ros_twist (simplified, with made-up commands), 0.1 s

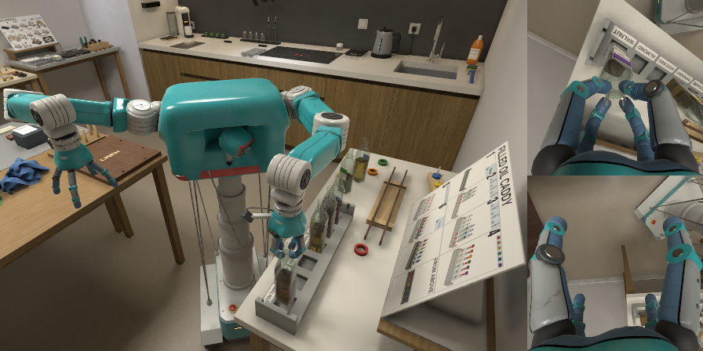R 332 -392 1140, 0 0 -100, 0 100 0, 126, tips 0 -73 123, 72 0 123, 0 72 123, -72 0 123. L 587 98 1074, 0 0 -100, -81 -58 0, 18, tips 0 15 123, 15 0 123, 0 -16 122, -16 0 123. Base. Camera 1072 -31 1627, -81 13 -57, 17 99 -2

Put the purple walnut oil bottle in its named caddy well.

right_twist: {linear: {x: 0.000, y: 0.000, z: 0.000}, angular: {x: 0.00, y: 0.00, z: 0.00}}
right_gripper: {position: 0.126}
right_thumb: {thumb_x: 0.000, thumb_y: 0.000, thumb_z: 0.000}
right_index: {index_x: 0.000, index_y: 0.000, index_z: 0.000}
right_middle: {middle_x: 0.000, middle_y: 0.000, middle_z: 0.000}
right_ring: {ring_x: 0.000, ring_y: 0.000, ring_z: 0.000}
left_twist: {linear: {x: -0.008, y: 0.006, z: -0.023}, angular: {x: 0.00, y: 0.01, z: 0.09}}
left_gripper: {position: 0.004}
left_thumb: {thumb_x: 0.000, thumb_y: 0.000, thumb_z: 0.000}
left_index: {index_x: 0.000, index_y: 0.000, index_z: 0.010}
left_middle: {middle_x: 0.000, middle_y: 0.000, middle_z: 0.010}
left_ring: {ring_x: 0.000, ring_y: 0.000, ring_z: 0.010}
cmd_vel: {linear: {x: 0.000, y: 0.000}, angular: {z: 0.00}}
